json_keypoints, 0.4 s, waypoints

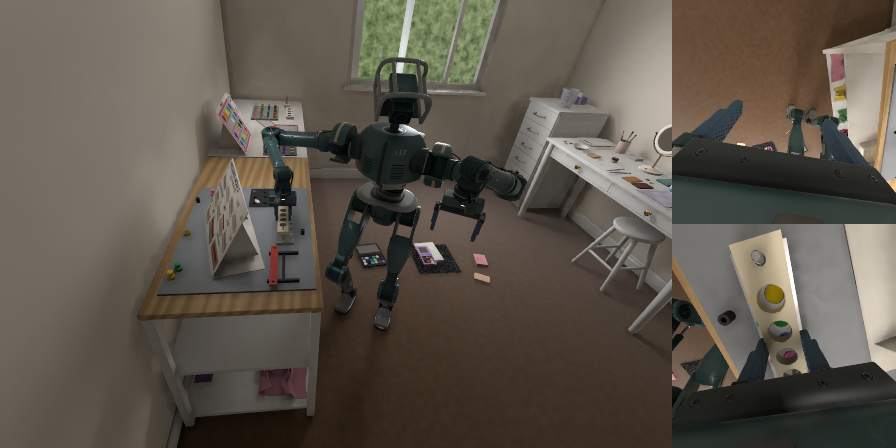R 360 -339 69, 0 0 -100, 50 -87 1, 43. L 478 327 318, 0 0 -100, 0 -100 0, 110. Base. Camera 1379 285 906, -76 -28 -59, -40 92 7
{"right": {"points": [359.0, -338.2, 188.7, 343.6, -311.3, 68.5, 375.4, -366.2, 68.9]}, "left": {"points": [478.2, 327.5, 438.2, 478.3, 262.4, 318.3, 478.2, 392.4, 318.2]}, "base": [0.0, 0.0, 0.000]}

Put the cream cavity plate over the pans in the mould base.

{"right": {"points": [359.0, -338.1, 159.6, 345.9, -315.7, 39.2, 373.6, -363.5, 40.0]}, "left": {"points": [478.3, 327.4, 438.1, 478.3, 262.4, 318.1, 478.3, 392.4, 318.1]}, "base": [0.0, 0.1, 0.000]}
